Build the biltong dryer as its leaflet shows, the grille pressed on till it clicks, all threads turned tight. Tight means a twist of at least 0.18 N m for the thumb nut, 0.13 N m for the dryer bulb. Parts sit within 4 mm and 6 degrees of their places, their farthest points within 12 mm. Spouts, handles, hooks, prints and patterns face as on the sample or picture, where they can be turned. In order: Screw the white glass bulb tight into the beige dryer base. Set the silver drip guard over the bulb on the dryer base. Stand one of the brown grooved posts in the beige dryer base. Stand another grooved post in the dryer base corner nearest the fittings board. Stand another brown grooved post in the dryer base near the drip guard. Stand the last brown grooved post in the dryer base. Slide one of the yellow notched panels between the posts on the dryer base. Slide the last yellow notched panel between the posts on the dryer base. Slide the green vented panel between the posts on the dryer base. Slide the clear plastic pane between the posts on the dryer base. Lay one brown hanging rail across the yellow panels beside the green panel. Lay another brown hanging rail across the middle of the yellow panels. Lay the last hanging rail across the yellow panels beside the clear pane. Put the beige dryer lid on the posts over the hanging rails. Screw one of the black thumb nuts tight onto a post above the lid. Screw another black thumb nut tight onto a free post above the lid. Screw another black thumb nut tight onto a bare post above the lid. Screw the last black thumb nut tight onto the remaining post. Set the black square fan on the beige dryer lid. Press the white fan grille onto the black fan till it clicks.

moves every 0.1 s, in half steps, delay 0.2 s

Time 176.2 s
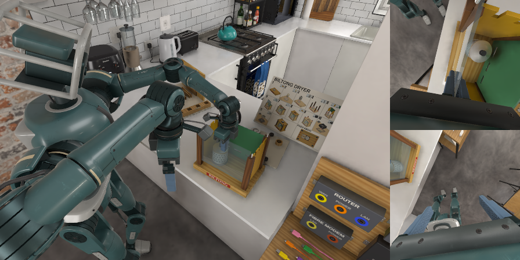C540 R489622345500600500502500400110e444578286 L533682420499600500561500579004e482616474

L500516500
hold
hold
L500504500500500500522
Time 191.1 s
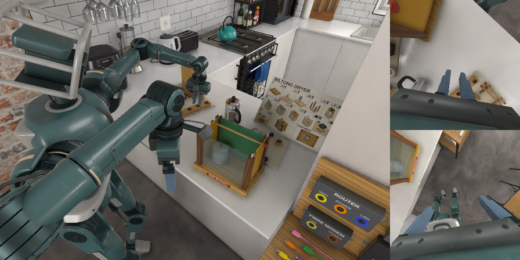C540 R489622345500600500502500400110e444578286 L503677503493600505416491553021e436613524

L441550589504574503500
L443550589504574503500
L443548589504574503500
L443548589506574503500
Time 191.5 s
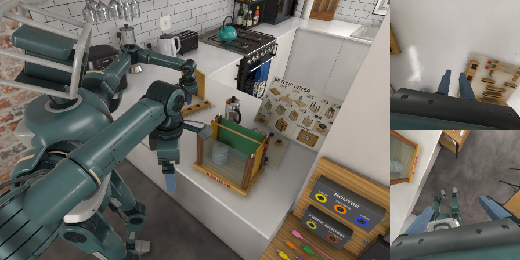C540 R489622345500600500502500400110e444578286 L491687522495599510455489588021e420622529

L443548589506576501500
L444548587504576499500
L444548587504574499500
L444548587505574497500
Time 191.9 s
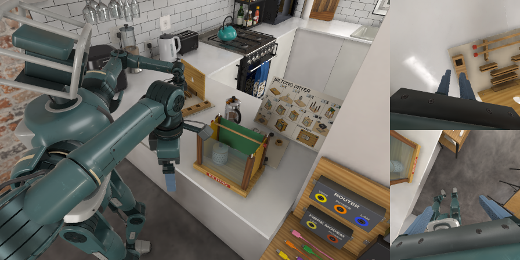C540 R489622345500600500502500400110e444578286 L479697540501599515506485599021e404629530

L444548587505574497500
L446548588505574497500
L446548586506574499500e469514492
L450542576506568499500e481518494
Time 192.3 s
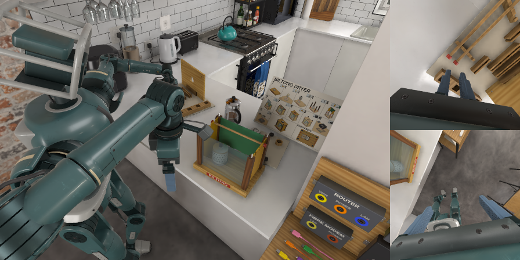C540 R489622345500600500502500400110e444578286 L467707559511598515555482581021e392633528

L460534562505558497500
L477520537502534498500
hold
hold
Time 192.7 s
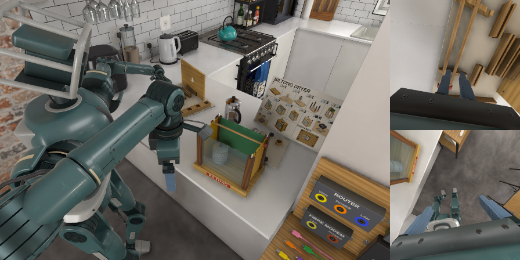C540 R489622345500600500502500400110e444578286 L458714572517598512582479554021e389635527

hold
L508518499500502500500
L514538501e533480508
L513546504e545474510
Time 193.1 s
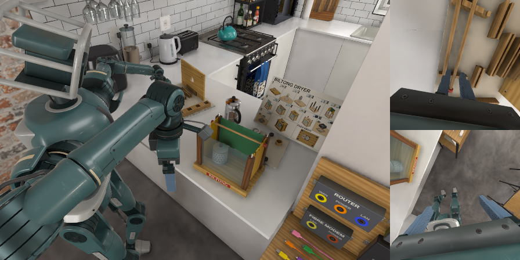C540 R489622345500600500502500400110e444578286 L459716572517598512582479553021e391635527

L509540506e543478508
L506524503e528490505
Le510496502
hold
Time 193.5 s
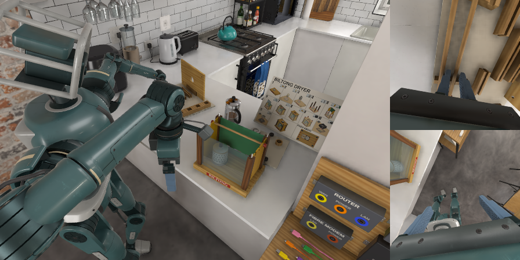C540 R489622345500600500502500400110e444578286 L461724573517598512583480552021e399630529

L500498500500500498493
hold
L500500500500500500494
L500500500
